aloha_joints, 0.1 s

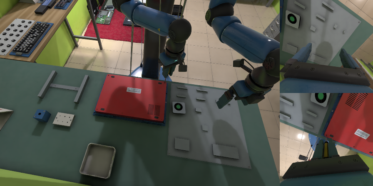R joints -48 8 95 0 -102 -167, 349 85 100, 0 0 -100, 57 -82 1, 18. L joints 17 11 97 0 -108 0, 480 339 135, 0 0 -100, -30 95 0, 94. Torso joints 787. Base. Camera 794 19 633, -51 -7 -86, -16 99 2
[0.300, 0.187, 1.692, 0.001, -1.878, 0.003, 1.00, -0.845, 0.135, 1.650, -0.007, -1.785, -2.911, 0.19, 0.787, 0.000, 0.000, 0.000]

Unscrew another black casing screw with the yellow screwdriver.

[0.300, 0.187, 1.693, 0.001, -1.878, 0.003, 1.00, -0.844, 0.137, 1.652, -0.006, -1.792, -2.616, 0.00, 0.787, 0.000, 0.000, 0.000]
